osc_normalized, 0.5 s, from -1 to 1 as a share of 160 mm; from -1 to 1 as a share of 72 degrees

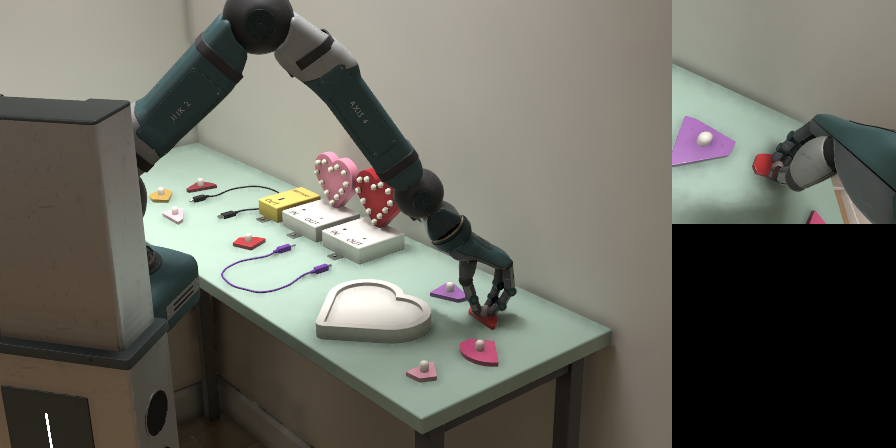R 315 -511 24, -1 1 -100, 42 -91 -1, 7, tips 15 35 124, 24 56 126, 6 58 125. Base. Camera -1164 -742 775, 88 28 -38, 29 -96 -3

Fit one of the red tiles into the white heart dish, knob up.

[0.000, -0.002, 0.061, 0.000, 0.000, 0.000, 1.00, 0.000, 0.000, 0.000, 0.000, 0.000, 0.000, 0.000, 0.000, 0.000, 0.000, 0.000, 0.000]
